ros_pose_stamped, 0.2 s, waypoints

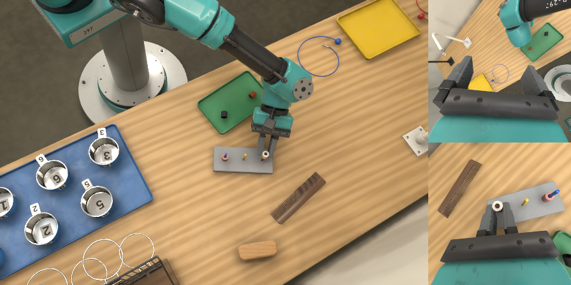R 783 -17 54, 51 -57 -64, -74 -67 0, 16. L 602 185 369, 62 -20 -76, -72 -52 -46, 94. Camera 926 -385 998, -24 27 -93, 63 77 7
right_pose: {position: {x: 0.7834, y: -0.0172, z: 0.0543}, orientation: {x: 0.829, y: -0.368, z: 0.384, w: 0.174}}
right_gripper: {position: 0.0162}
left_pose: {position: {x: 0.6020, y: 0.1849, z: 0.3694}, orientation: {x: -0.802, y: 0.485, z: -0.339, w: 0.080}}
left_gripper: {position: 0.0940}

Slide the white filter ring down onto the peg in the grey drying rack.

right_pose: {position: {x: 0.7834, y: -0.0171, z: 0.0493}, orientation: {x: 0.829, y: -0.368, z: 0.385, w: 0.174}}
right_gripper: {position: 0.0104}
